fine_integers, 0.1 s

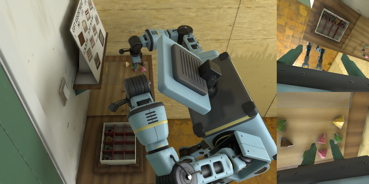R 418 -574 61, 3 -21 -98, 14 -97 21, 38. L 451 112 371, 3 -16 -99, 11 -98 16, 110. Camera 473 723 1150, -4 -69 -72, -100 7 -1
41789,-57370,6139,29213,2064,275,3808,45127,11198,37144,29748,1701,369,11000

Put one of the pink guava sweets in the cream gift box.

41702,-57325,5139,29224,1934,260,3808,45143,11178,37138,29748,1719,365,11000
